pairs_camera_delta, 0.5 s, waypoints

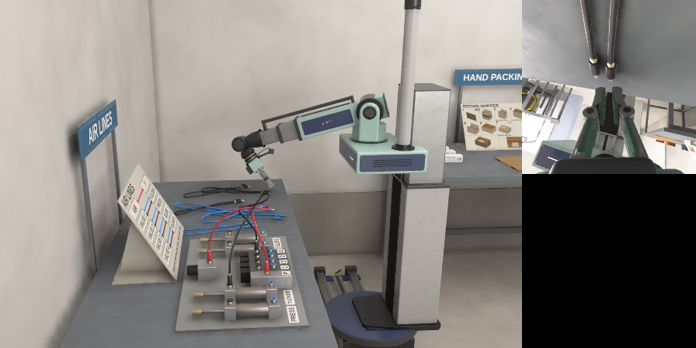R 43 48 2419, 59 81 -2, 7 -2 100, 9. Base. Camera 1591, -1 -96 -28

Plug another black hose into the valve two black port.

position x=+3 y=+15 z=+5 rotation rx=-0.9 ry=+0.3 rz=-0.1 grip=+1 | base forward=+0 left=+0 turn_left=+0.0
